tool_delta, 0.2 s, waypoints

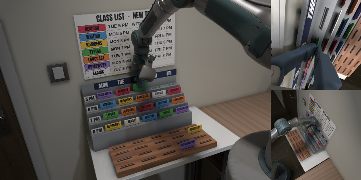R 3 384 985, -6 98 19, 33 20 -92, 1. Camera 591, -3 39 92, 100 7 0

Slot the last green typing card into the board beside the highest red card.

R500500501500500500515
